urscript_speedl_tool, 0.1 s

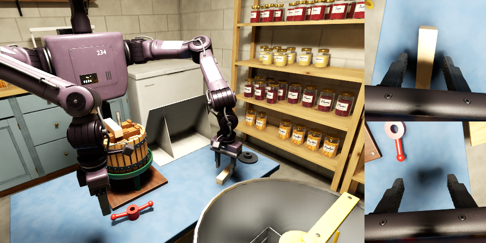R -234 432 447, 0 100 1, 42 1 -91, 64. L 144 526 701, 0 100 0, -79 0 62, 52. Base. Camera 584, -2 41 91, 100 5 0

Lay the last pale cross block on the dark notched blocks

speedl(in_tool([0.000, 0.000, 0.000, 0.00, 0.00, 0.00]), a=5) # right
rq_move(107) # right
speedl(in_tool([0.007, 0.003, 0.049, 0.00, 0.00, 0.00]), a=5) # left
rq_move(134) # left
set_base([0.000, 0.000, 0.00])
